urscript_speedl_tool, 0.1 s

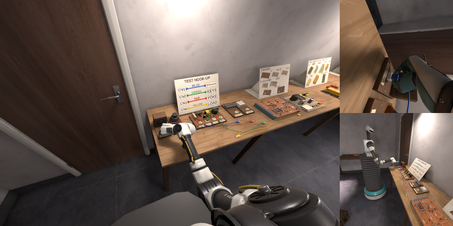R -41 650 510, -24 70 68, -97 -11 -23, 7, tips 11 34 123, 15 65 125, 7 45 63, -10 43 56, -22 42 51. Base. Head -20 42. Camera 694, 0 68 73, 100 0 0

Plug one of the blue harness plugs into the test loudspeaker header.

speedl(in_tool([-0.005, 0.006, -0.024, 0.00, 0.02, 0.00]), a=5)
rq_move(230)
set_thumb([0.000, 0.000, 0.000])
set_index([0.000, 0.000, 0.000])
set_middle([0.000, 0.000, 0.000])
set_ring([0.000, 0.000, 0.000])
set_little([0.000, 0.000, 0.000])
set_base([0.000, 0.000, 0.00])
set_head([0.00, 0.00])
